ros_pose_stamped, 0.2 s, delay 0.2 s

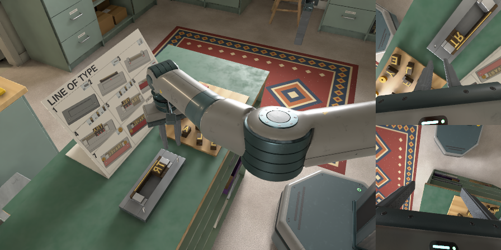R 425 -174 1095, 0 0 -100, 0 100 0, 128. L 716 306 917, 0 0 -100, 76 65 0, 29. Camera 450 789 1604, 27 -62 -74, -93 -37 -3
right_pose: {position: {x: 0.4249, y: -0.1743, z: 1.0949}, orientation: {x: 0.000, y: -1.000, z: 0.001, w: 0.001}}
right_gripper: {position: 0.1280}
left_pose: {position: {x: 0.7162, y: 0.3060, z: 0.9174}, orientation: {x: 0.417, y: 0.909, z: 0.000, w: 0.000}}
left_gripper: {position: 0.0292}

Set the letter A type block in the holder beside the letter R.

right_pose: {position: {x: 0.4249, y: -0.1746, z: 1.0948}, orientation: {x: 0.000, y: -1.000, z: 0.001, w: 0.000}}
left_pose: {position: {x: 0.7054, y: 0.2156, z: 0.9143}, orientation: {x: 0.720, y: 0.694, z: 0.001, w: -0.001}}
